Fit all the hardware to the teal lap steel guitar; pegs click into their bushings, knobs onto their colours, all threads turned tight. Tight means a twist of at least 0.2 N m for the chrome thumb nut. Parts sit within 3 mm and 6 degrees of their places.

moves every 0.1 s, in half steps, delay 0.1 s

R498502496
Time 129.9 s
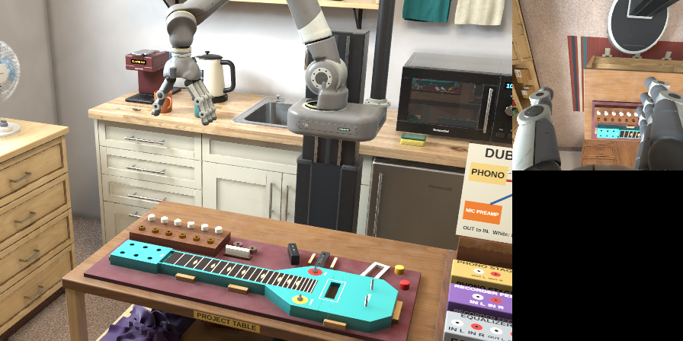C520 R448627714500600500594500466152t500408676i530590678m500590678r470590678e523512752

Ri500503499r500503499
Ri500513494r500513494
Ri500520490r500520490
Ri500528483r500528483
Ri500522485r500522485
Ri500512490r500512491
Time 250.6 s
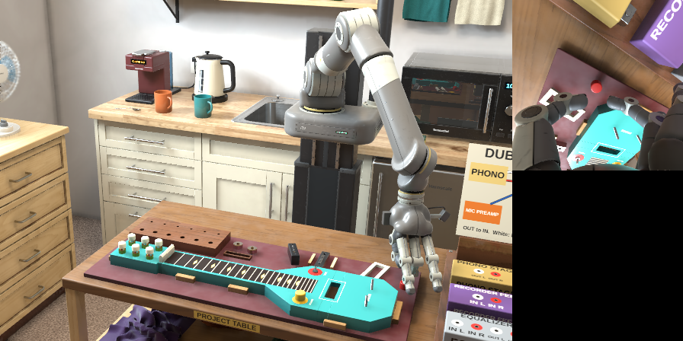C520 R597688581500599490512490401030t500472658i530625657m500525660r470618663e568555653

R499520498r500508493
Rr500503497
R498504496
hold
hold
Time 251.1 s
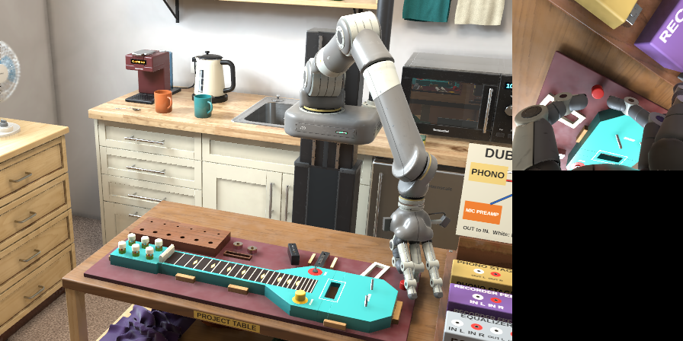C520 R597690581501599490512490401030t500472658i530625657m500525660r470624657e568556652

hold
hold
hold
R501502497
R500502500
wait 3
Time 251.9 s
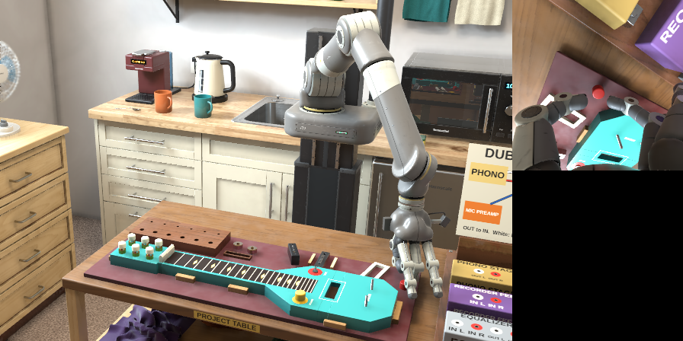C520 R597690581501599490512490401030t500472658i530625657m500525660r470624657e568556652

R499518494t500505500m500495500
R500530491499498498500
R500528491m500495500
R500516496t500503500m500495500
Rt500503500m500495500
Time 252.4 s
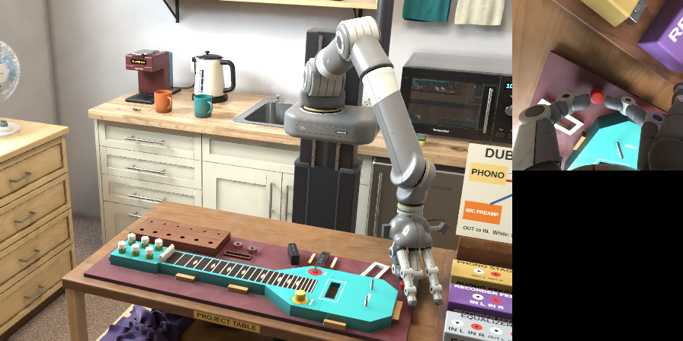C520 R597694580502599490513489401020t500477658i530625657m500520660r470624657e568559651

R499504498t500503500m500495500
Rt500504500m500495500
Rt500500499i500500501m500498499
Rt500502498i500495504m500495497r500495504
Ri500493506r500493506
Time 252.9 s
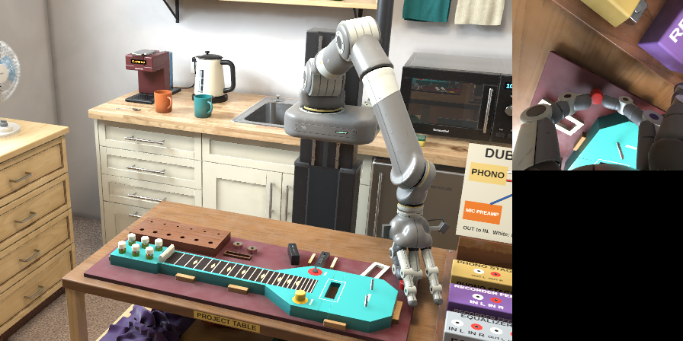C520 R597694580502599489513489401016t500478658i530624657m500517661r470624658e568559651

Rt500504498i500490508m500494497r500492506
R499504498i500495504r500492506
R499502498i500498502r500492506
R499498498r500492505
R498484496i500500499r500492505
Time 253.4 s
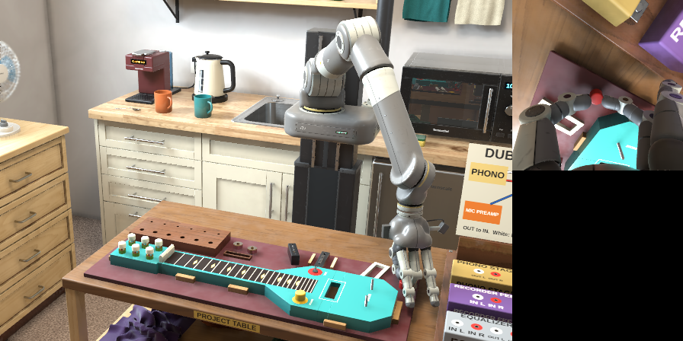C520 R597694580502599489513489401016t500478658i530612668m500517660r470611667e568559651

R498464496i500499500r500492505
R486448498i500497502r500493504
R464438500500498500500i500493504r500494504
R431448501502496499500
R399474504502496499500
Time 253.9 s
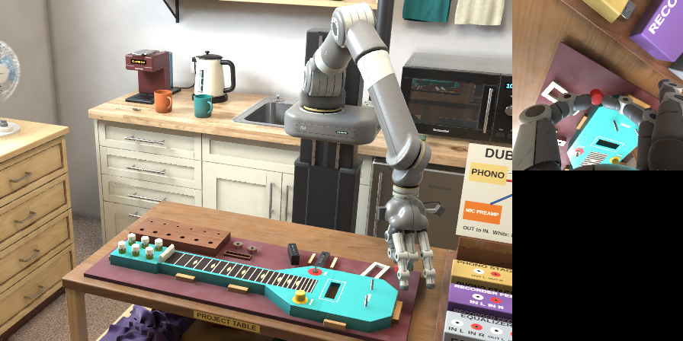C520 R589680581502599489515489402016t500478658i530605671m500517660r470602673e562549656

R379496505502496499500t500503499i500496502
R377502505500496500500
R382502506500496500500
R386504506502496499500
R398506503
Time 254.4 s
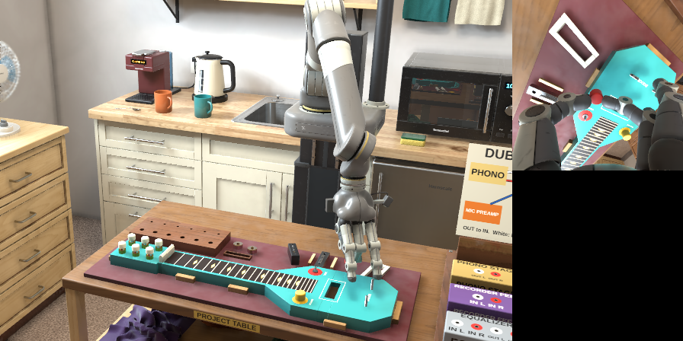C520 R557679583503599489519489402016t500478658i530602673m500517660r470601674e543546660

R416508502501498502500
R440512501
R464520500
R481520498
R494512496
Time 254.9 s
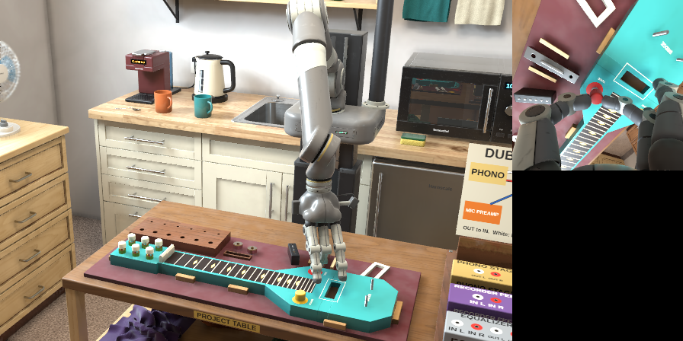C520 R542682584502599490520490402016t500478658i530601673m500517660r470601674e535548660

hold
R501504497
hold
hold
hold
hold
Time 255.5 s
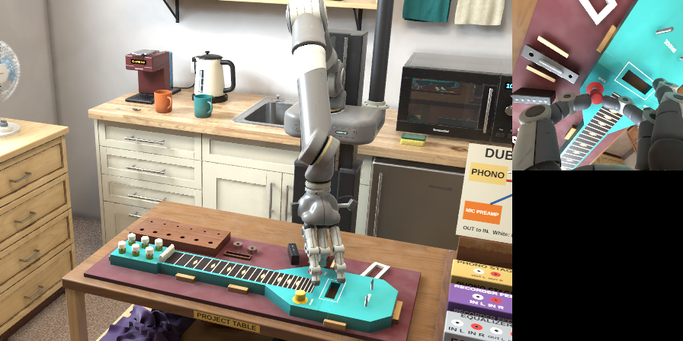C520 R542683584502599490519489402016t500478658i530601673m500517660r470601674e535548660

R500506496504500500500
R500508496508500503500
R500510496
R501512497503500501500
R499512498
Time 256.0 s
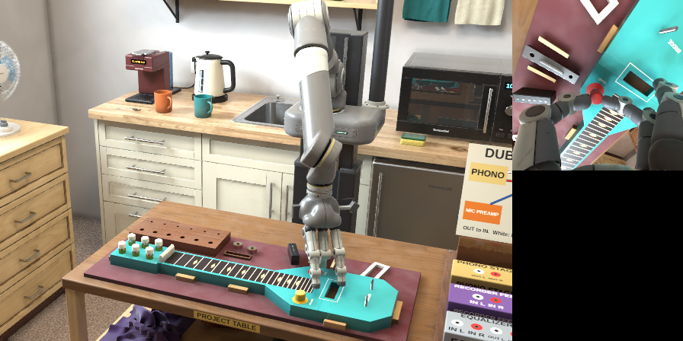C520 R543684584501600494520493402016t500478658i530601673m500517660r470601674e536550658

R498512496
R500510496
R499508498
R499506498
hold
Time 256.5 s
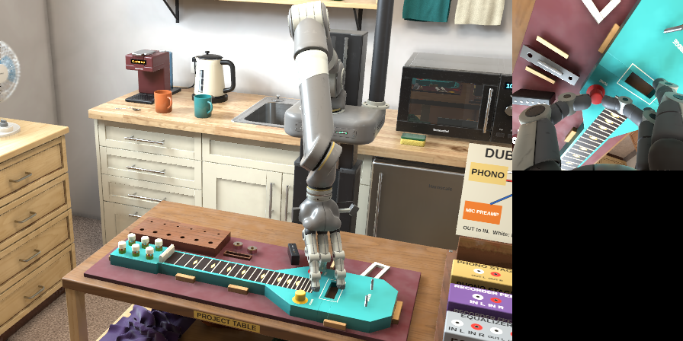C520 R543686584501600494520494402016t500478658i530601673m500517660r470601674e536551658

hold
R500506496t500505498i500501500m500491496r500501499
R498510496t500512494i500503498m500482489r500504497
R499512498t500519490i500502499m500472481r500503498
R499516498t500521487i500498501m500468477r500498501
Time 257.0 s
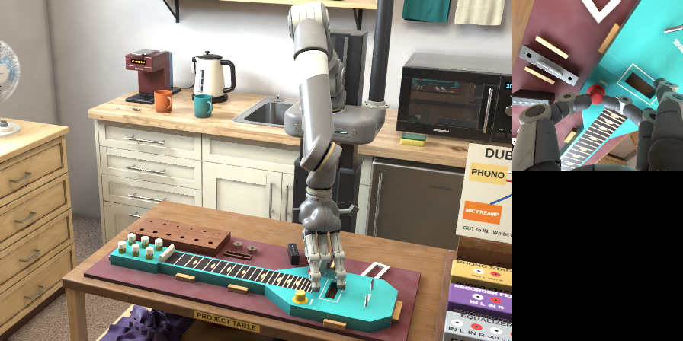C520 R543686584501600493520493402016t500478658i530603672m500517660r470603672e536551657

R499522498i500494503r500495503
R499530498t500521488r500494503
R501536497t500521488i500495502r500495502
R500540496i500496502r500496502
hold
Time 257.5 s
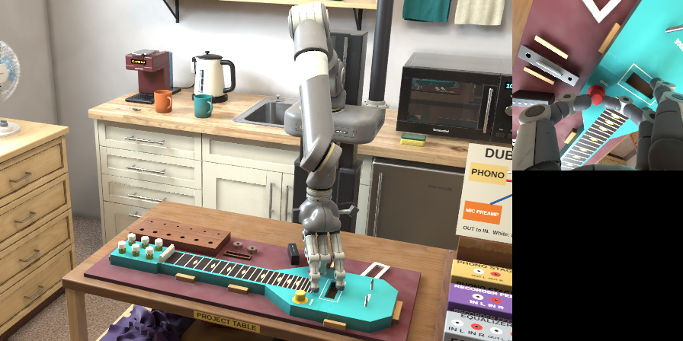C520 R543686584501600493519493402016t500478657i530597675m500517659r470596675e536552657

hold
R499528498
R499516498
R499510498
R499506498500500500500
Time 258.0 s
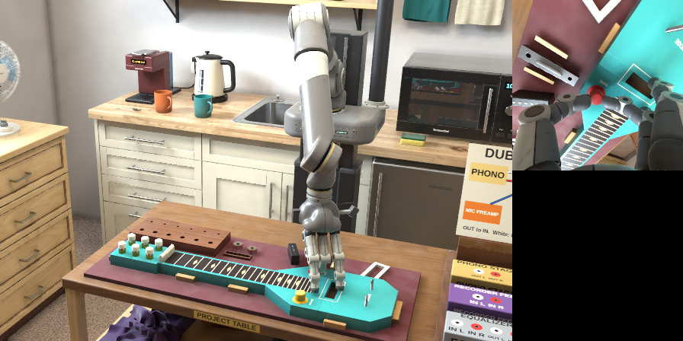C520 R543686584501600494520494402016t500478657i530595676m500517660r470595676e536551657

hold
R500506496
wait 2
Rt500511494m500482490
R500504496t500500499m500499500
Rt500498500m500501500
R498502496t500497500m500503500
R499492498t500496500m500505500
R501482502500496500500t500495500i500508496m500508500r500508496
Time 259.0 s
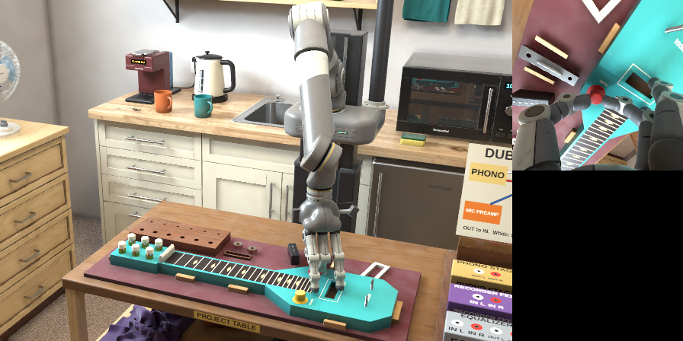C520 R543686584501600493520493402017t500477658i530595676m500517660r470595676e537551657

R506480521500476500500t500497500i500517491m500506500r500517491
R512482546502452499500i500519489r500517490
R517492563502424499500i500516489r500516489
R521502572503404501500i500513490r500513490e460460545
R519520569503400501500i500510492r500511491e461478533
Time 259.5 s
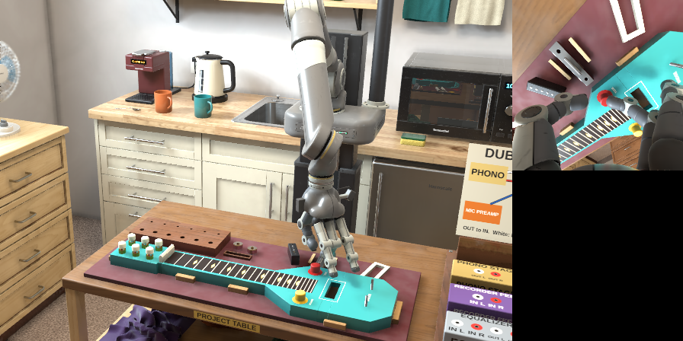C520 R546681596503600495561494421029t500473658i530615665m500525660r470615665e530543666

R516536557502408499500t500501500i500507494r500507494
R510542533502442499500r500504497
R504538512502476499500i500502498r500502498
R500526500503494501500
hold
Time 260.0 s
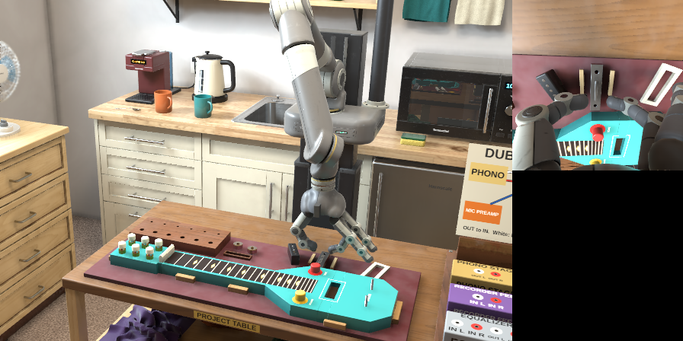C520 R549689607505600498594495466028t500473658i530624657m500525660r470624658e525546665

Rr500504496
Rr500505496
hold
Rr500504496
R499506498t500504500m500495499r500501499
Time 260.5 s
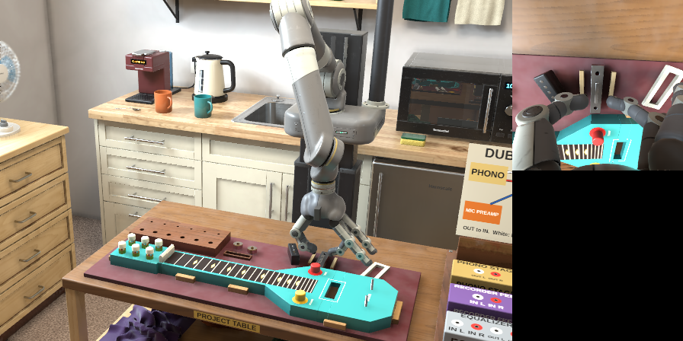C520 R549689607505600498594495466028t500473658i530624657m500525660r470624658e525546665

R501524497t500505500
R503540496499500498500m500495500
R502532495498500496500t500503500m500495500
R498516496497500495500t500503500m500495500
R499510498497500495500m500495500
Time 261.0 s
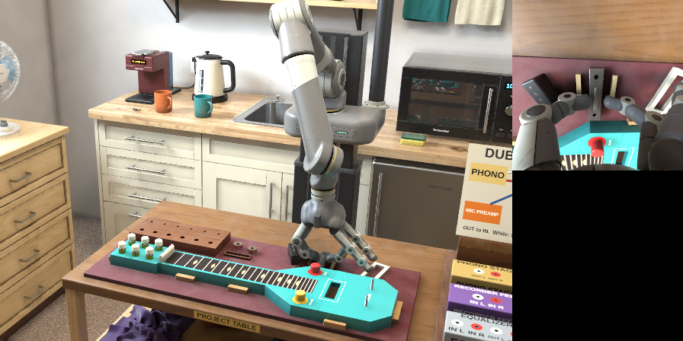C520 R550695606506600498594493466016t500479657i530624657m500519660r470625657e524550663

R501510497500500496500m500495500
Rt500502502m500495500
R503508496499500498500m500500499
Rt500502502m500501499
Rt500503502
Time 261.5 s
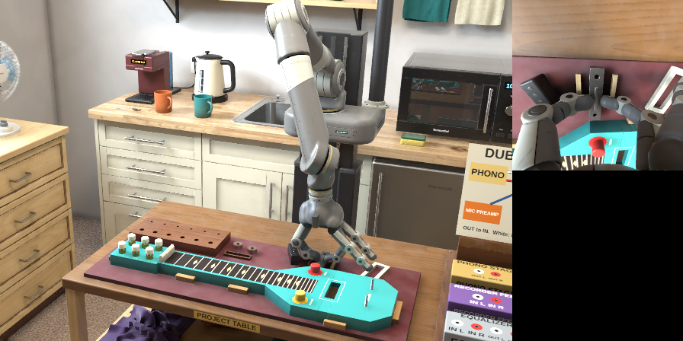C520 R550694606508600496594491466010t500482656i530624657m500515661r470625657e522550663

hold
R503504496t500503502
R504498495
R503478496t500503501
R502456495t500504500
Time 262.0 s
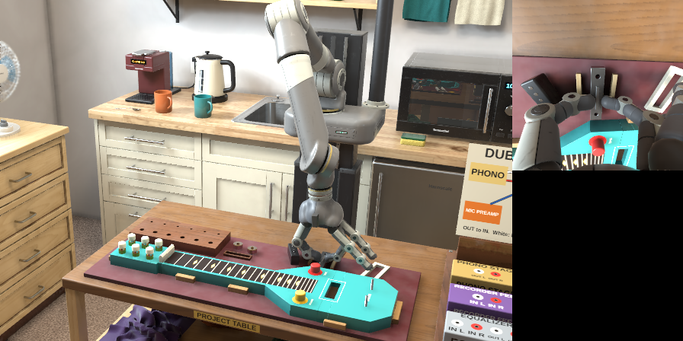C520 R550693606509600497594491466008t500485658i530624657m500516660r470624657e522548665

R503432485t500504500
R511422465t500504500
R526442428t500499500
R542474398t500501498i500498502m500495498r500498502
R549494381t500502500i500501500m500497500r500500499
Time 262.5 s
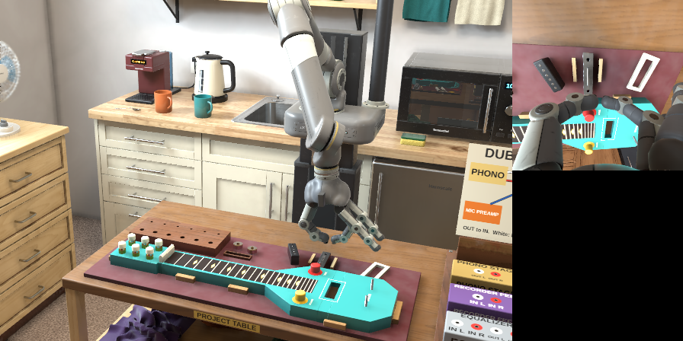C520 R554676596509600496594490466004t500489658i530624657m500516660r470624657e526546664

R548502379m500496500
R545502385m500496501r500501499
R543504391
R538508407m500495500
R531512424t500501499m500498499r500503497
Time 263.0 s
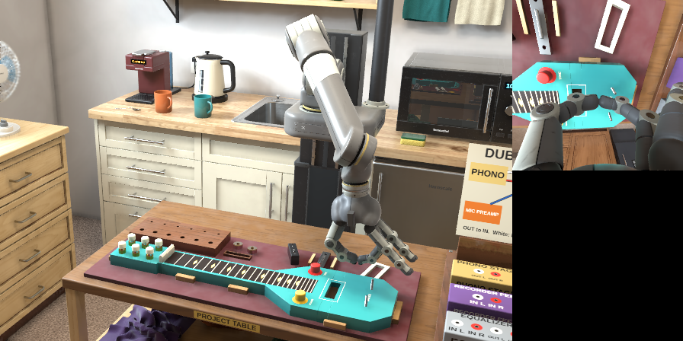C520 R567676565509600498594491466000t500490658i530623658m500511660r470622659e539566649

R517516446t500502498i500499501m500497498r500499501
R506520468i500497503m500497498r500497502
R501516484t500502499i500496504r500497503
R501510493i500496503r500497503
Ri500497503r500495504
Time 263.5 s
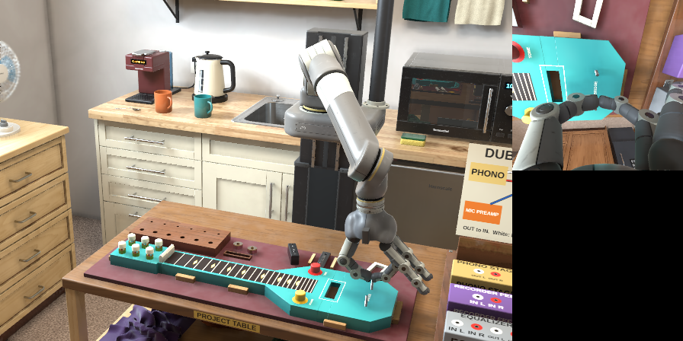C520 R571679556509600497594491466000t500491658i530621661m500510660r470619661e544575645

Rr500497502
Ri500501499
hold
Ri500498501
Ri500497502m500498499
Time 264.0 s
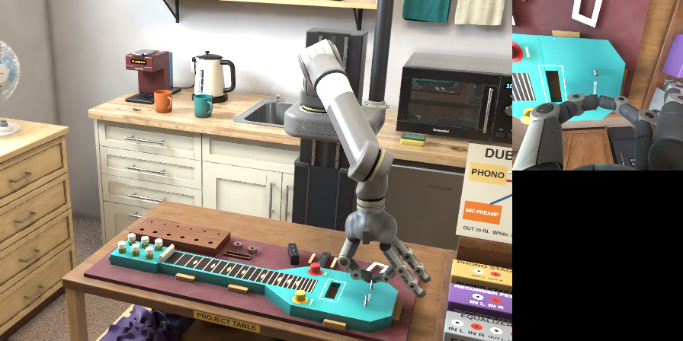C520 R571679556509600497594490466000t500491658i530616664m500510660r470611668e544575645

R496502497t500501499
R492494511t500497499i500502499m500501499
R486488530t500490501i500507495m500508500r500513490
R474490554t500486500i500509492m500512500
R464496575501498502500t500487500r500510492
R459502591t500492500i500505496m500506500r500508493
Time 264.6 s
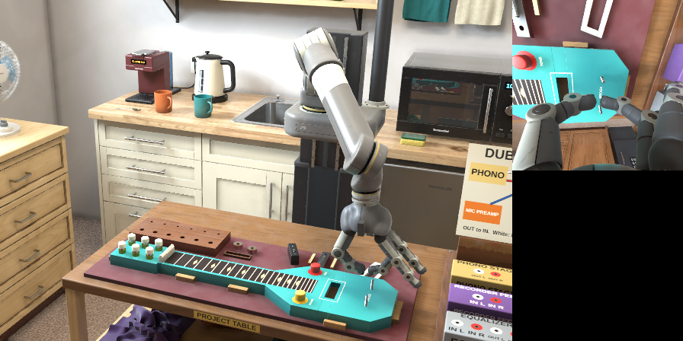C520 R568677564509600496594490466010t500483658i530620661m500516660r470618663e539566649

R457502601503500501500i500503497m500502500r500505496e454410564
R455504606t500499500e459416566
R455506606504500503500i500505496e468422566
R459514600i500505496
R463524586
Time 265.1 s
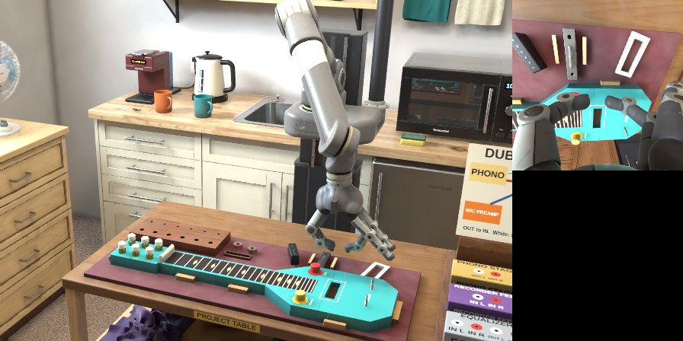C520 R555677594507600496594493466023t500476658i530620661m500522660r470625657e526544666

R472542559i500504497
R485554532503500501500
R495552512
R498538501503500501500
R498520496
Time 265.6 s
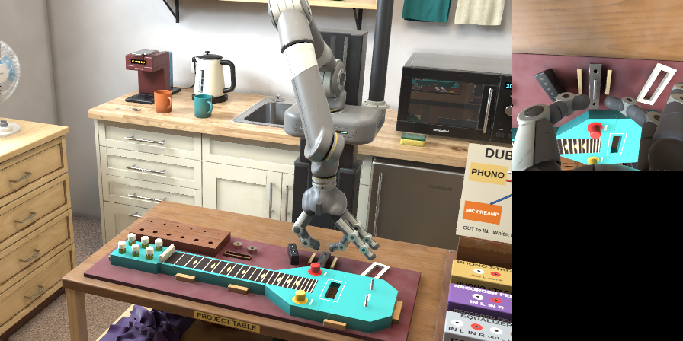C520 R550688606506600498594493466023t500476658i530624658m500522660r470625657e524546665

hold
hold
R499502498
hold
hold
R501522497501498502500
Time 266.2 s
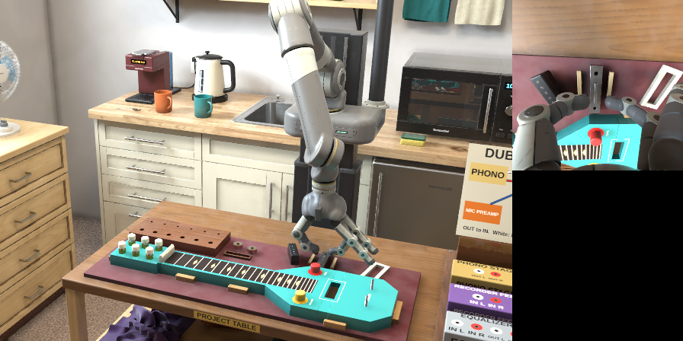C520 R550689606506600498594494466023t500476658i530624658m500522660r470625657e524546665

R501540497502498504500
R501534497502500504500
R501518497
hold
hold
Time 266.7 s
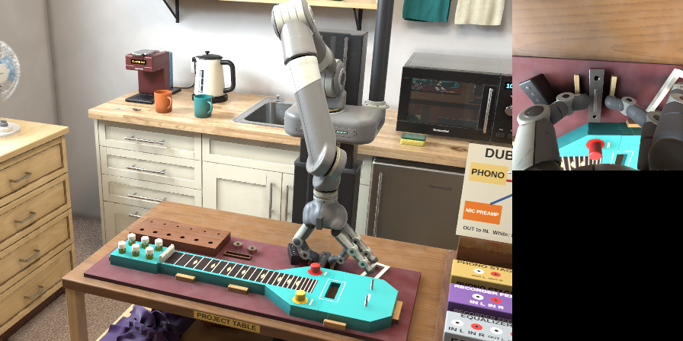C520 R550695607504600499594496467023t500476658i530624658m500522660r470625657e526550662

hold
Rt500504500m500496500
R496504497t500505500m500495500
R496504497499500498500
Rt500498500m500495500
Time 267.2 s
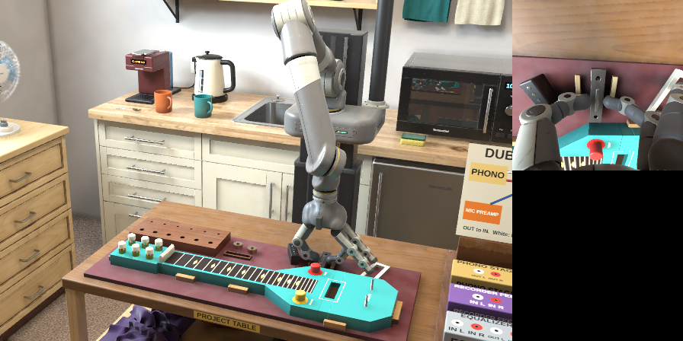C520 R550695607504600499594496467016t500479658i530624658m500519660r470625657e526550662

R499502498499500498500t500499500m500499499r500499501
Rt500500499i500498501m500498498r500495504
R496504497t500502499i500496503m500498498r500494505
Ri500496503r500493505
Ri500499500m500498500r500493505
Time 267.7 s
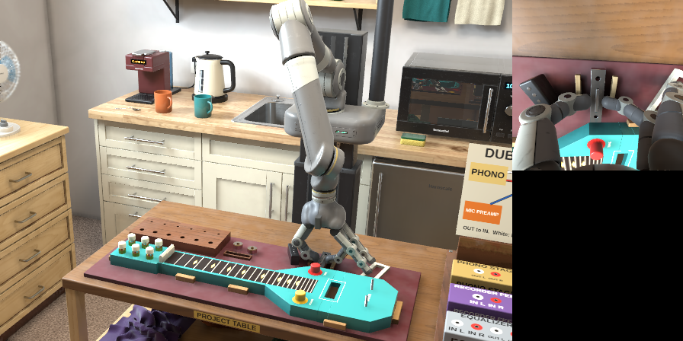C520 R550695607505600498594495467015t500478657i530616664m500517659r470619661e525550662

Ri500502498r500494505
Rm500497499r500497503
R499502498t500504499i500504497m500494498r500496503
R499498498i500502498m500494497r500495503
R499492498t500505498i500501499m500492497r500495503
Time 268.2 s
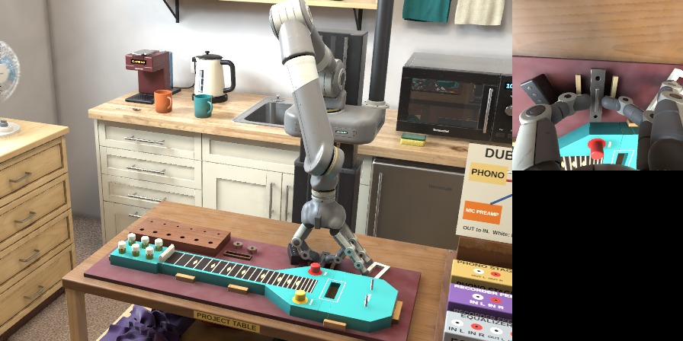C520 R550695607505600498594495467015t500479658i530614666m500517660r470612667e525549662

R501484497t500506497i500499500m500491496r500494504
R500466496i500501499r500492504
R501448493t500507497i500501499m500489495r500492504
R508432476t500508496m500489494r500493504
R518430455i500502499m500488494r500494503
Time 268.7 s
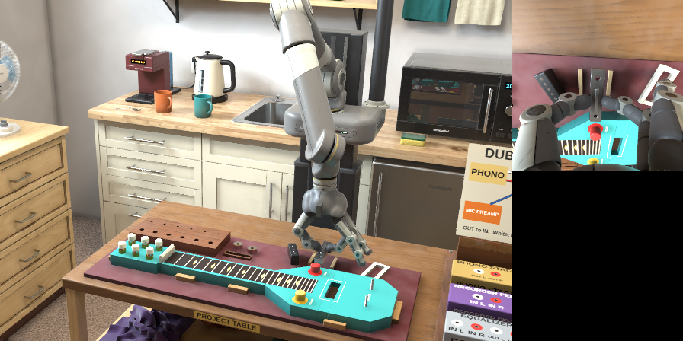C520 R550685606505600498594495467014t500479658i530607671m500516660r470602672e525545666

R532452421
R541482396i500502498r500496502
R548500383
R547502382
R544502388i500503498r500498501
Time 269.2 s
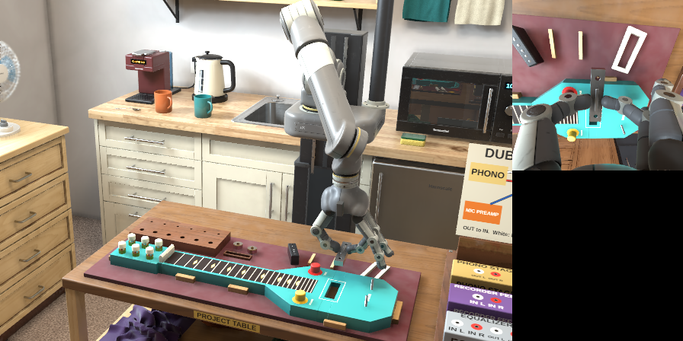C520 R562676579505600499594495467014t500479658i530603673m500516660r470596676e534554656

R541504396
R534508408
R527510426
R517516449
R507520470
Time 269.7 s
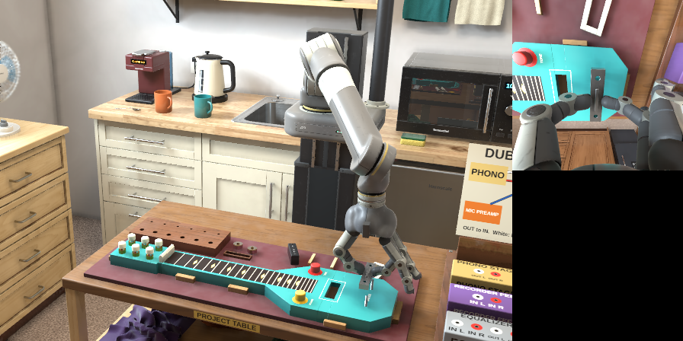C520 R571678558505600499594495467014t500479658i530604673m500516660r470595676e546574645

R501514484
R498506492
hold
R500504496
hold
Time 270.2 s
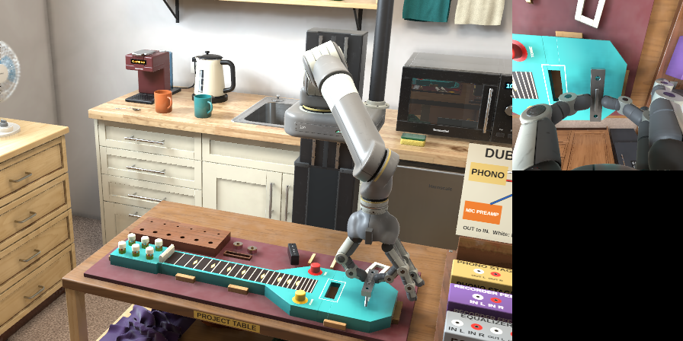C520 R571679556505600498594495467014t500479658i530604673m500516660r470595676e547575644

hold
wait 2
R499506494502500499500
R499508494
R500510496502500499500
R500510496
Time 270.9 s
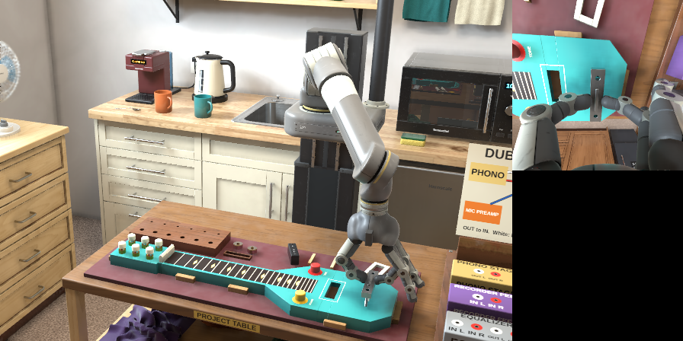C520 R571680556506600499594495467014t500479658i530604673m500516660r470595676e547577644

R500510496
R499512494
R497514495
R498514496
R500514496
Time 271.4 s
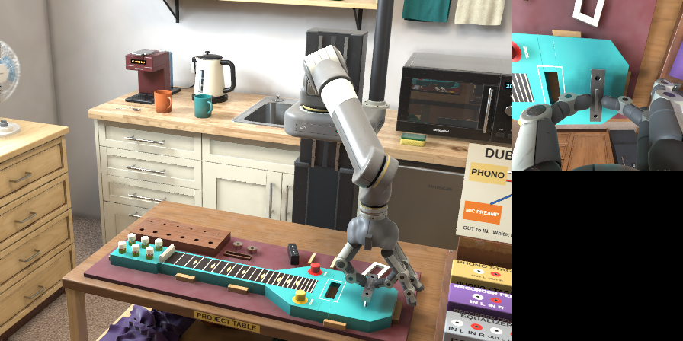C520 R571683556506600499594495466014t500479658i530604673m500516660r470595676e547578644

R500514496
R499514494
R499514494
R500512496
R500510496
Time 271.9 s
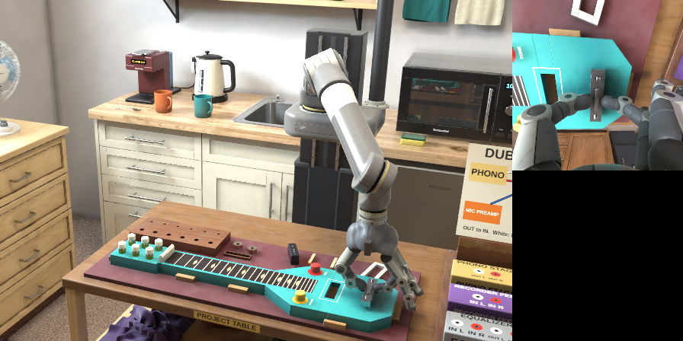C520 R571686556506600499594495467014t500479658i530604673m500516660r470595676e547580643

R499510494
R499510494
hold
hold
hold
Rt500504498i500502499m500493497
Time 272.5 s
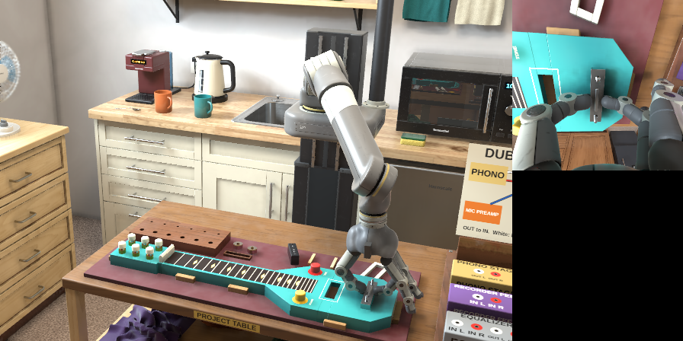C520 R571687556506600499594494467014t500479658i530604673m500516660r470595676e547581643

R498502496t500500499i500501500m500499500
R498500496t500498500m500502500
R499498494t500497500i500499500m500503500
R499486494t500495500i500501499m500506500r500502499
R496476497t500493500i500511492m500509500r500515492
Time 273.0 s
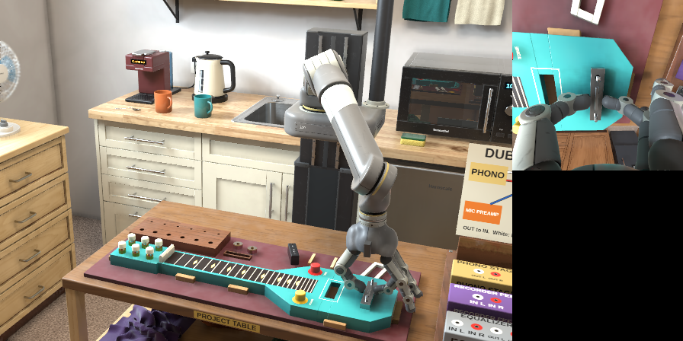C520 R571685556506600499594494467019t500476658i530601675m500519660r470595676e547580643

R479474515500498500500i500512492r500520489
R458482537500494500500i500519487r500520488
R433490559500484500500i500514490r500515489e430414543
R418498573502472499500r500510492
R410502579502464499500r500507494
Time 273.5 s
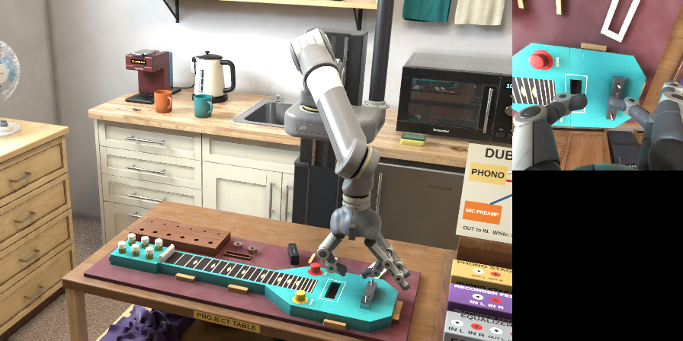C520 R558681569505600499598495479032t500471658i530618663m500526660r470620661e534565651

R409502582502460499500i500505495
R409504585502460499500t500501500i500505495r500502498
R407504586500460500500i500505495
R409504585500460500500
R409504582503460501500
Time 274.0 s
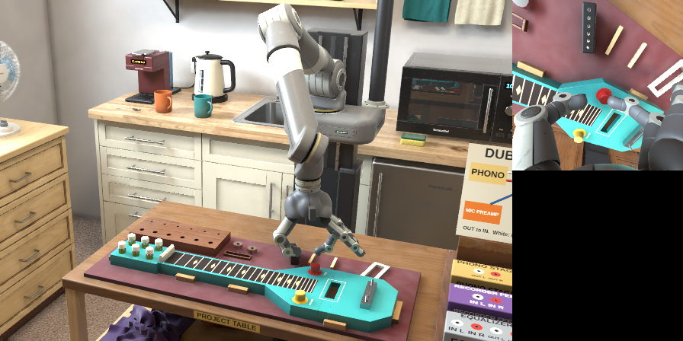C520 R535680591505600500599495513032t500471658i530623658m500526660r470624657e517554663

R409504582503462501500
R409504582502462499500
R413506580502464499500
R420512572500468500500e455474570
R440530553501476502500e465490549
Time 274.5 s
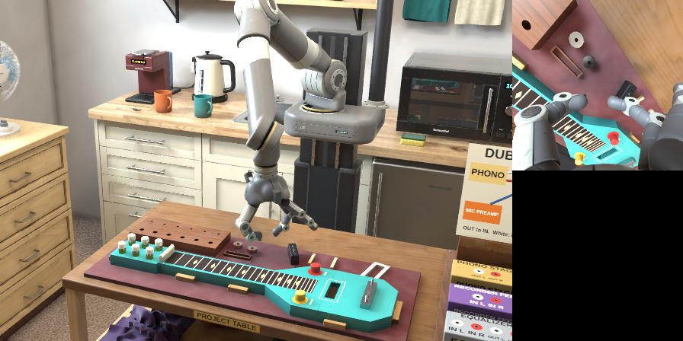C520 R509681616505600502586495551032t500472658i530624657m500526660r470624657e499546683

R459546534503488501500e477504525
R479546515502496499500
R490536503
R497520499
R501510497
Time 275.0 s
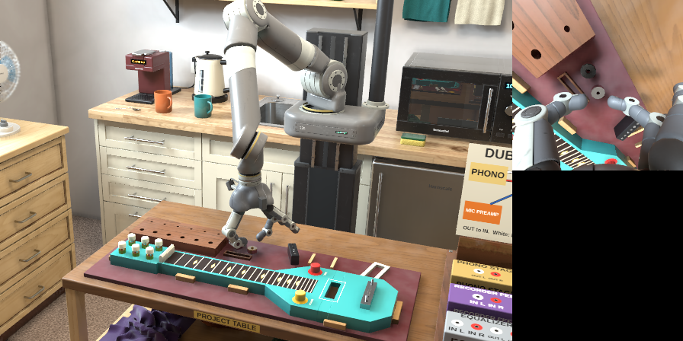C520 R503690621505600503583494556032t500472658i530624657m500526660r470624657e494551684

R500504496
hold
hold
R499516498t500504500m500495500
R499528498501500502500t500505500
R499526498m500495500
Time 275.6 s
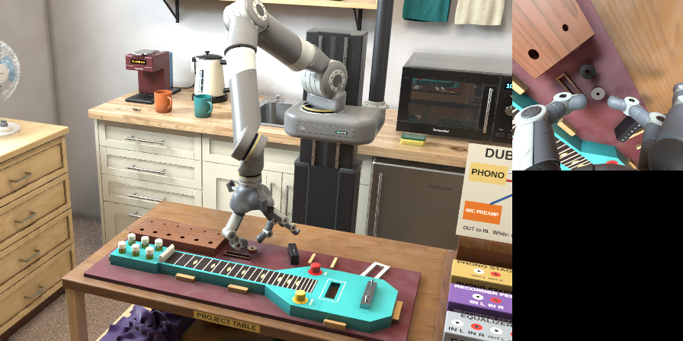C520 R504693622505600503583495555028t500473658i530624657m500524660r470624657e494553683

R501514497t500503500m500495500
R499508498t500503500m500495500
Rt500503500m500495500
R498504496t500503500m500500499
Rt500500499i500500501m500498499
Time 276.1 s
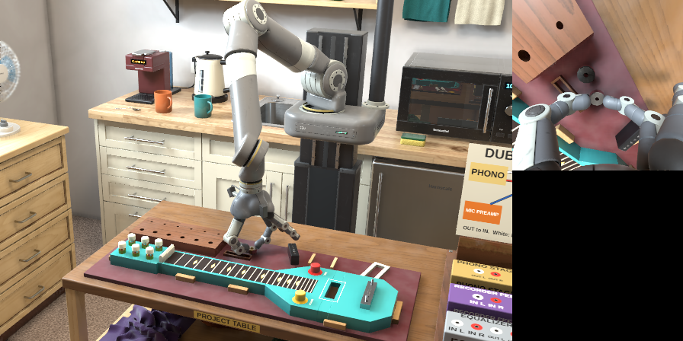C520 R504695622504600503583495555018t500477658i530624657m500519661r470624657e495554682

Rt500500499i500496504m500496498r500495505
Ri500493506r500493506
R498502496t500501499i500493506r500493506
R498498496t500502499i500492506r500494505
R498492496i500492506r500494504
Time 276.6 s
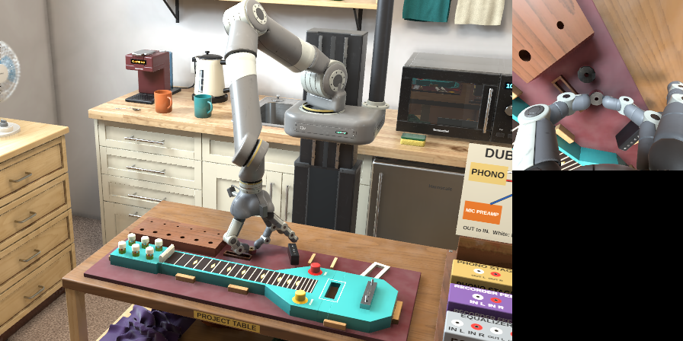C520 R504695621504600503583495556018t500477658i530618662m500518660r470618663e495554682

R499476498m500497499
R501458497500498500500i500494504r500497502
R508436489500496500500r500495503
R521426480502494499500t500503499
R550442457502490499500
